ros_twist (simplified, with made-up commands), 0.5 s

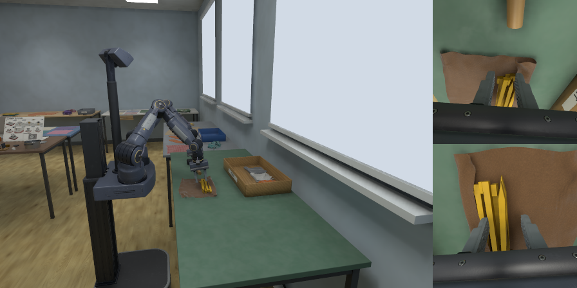R 457 -89 72, 13 0 -99, -99 3 -13, 47. L 462 125 93, 14 -34 -93, 99 1 14, 29. Base. Camera 260 -1587 688, 19 95 -25, 98 -19 0

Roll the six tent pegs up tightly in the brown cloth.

right_twist: {linear: {x: 0.044, y: 0.063, z: -0.027}, angular: {x: -0.01, y: 0.23, z: -0.03}}
right_gripper: {position: 0.049}
left_twist: {linear: {x: 0.028, y: -0.007, z: -0.031}, angular: {x: -0.18, y: 0.08, z: -0.02}}
left_gripper: {position: 0.029}
cmd_vel: {linear: {x: 0.000, y: 0.000}, angular: {z: 0.000}}
